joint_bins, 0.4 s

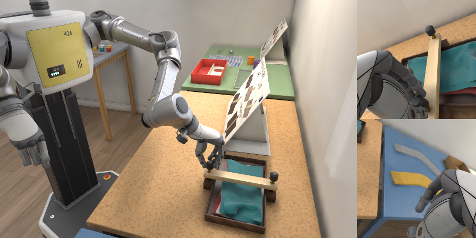R joints 66 93 -65 134 -122 68 -103, 484 -323 203, 3 -1 -100, 98 -17 3, 14, tips 16 30 122, 18 72 124, 7 47 80, -11 43 71. L joints 85 18 -94 65 60 -86 121, 781 42 95, 1 1 -100, -64 -76 -2, 15, tips 16 -34 134, 26 -64 135, 7 -65 135, -11 -59 132. Torso joints 722. Base. Camera 1093 -516 627, -53 68 -50, 80 60 -3

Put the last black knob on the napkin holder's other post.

128 127 128 127 128 128 127 33 128 128 128 128 128 128 128 128 128 128 128 128 126 125 127 123 127 130 127 1 128 128 128 128 128 128 128 128 128 128 128 128 128 128 128 128
